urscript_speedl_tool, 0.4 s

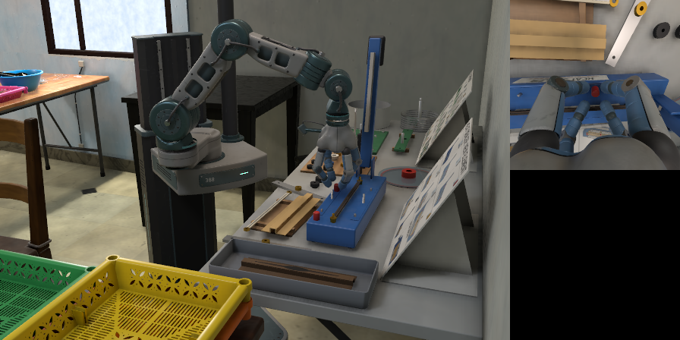R 209 521 1389, 3 100 6, 94 -5 35, 34, tips 0 -26 157, 27 0 157, 0 27 158, -27 0 157. Base. Camera 613, -1 33 94, 100 2 0

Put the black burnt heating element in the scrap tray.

speedl(in_tool([-0.080, -0.004, -0.077, 0.04, -0.08, 1.86]), a=5)
rq_move(201)
set_thumb([0.000, 0.000, 0.000])
set_index([0.000, 0.000, 0.000])
set_middle([0.000, 0.000, 0.000])
set_ring([0.000, 0.000, 0.000])
set_base([0.000, 0.000, 0.000])
